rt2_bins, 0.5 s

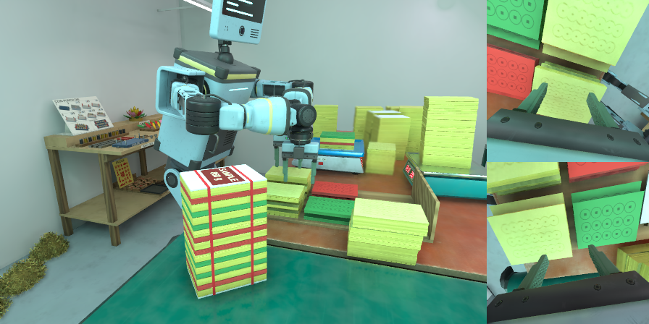R 503 -266 136, 0 -2 -100, 98 19 0, 76. L 418 -119 136, -1 2 -100, -98 -18 0, 76. Base. Camera 773 -1192 464, -44 86 -27, 89 45 -2

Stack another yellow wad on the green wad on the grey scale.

0 128 128 128 128 128 128 79 128 128 128 128 128 128 79 114 108 115
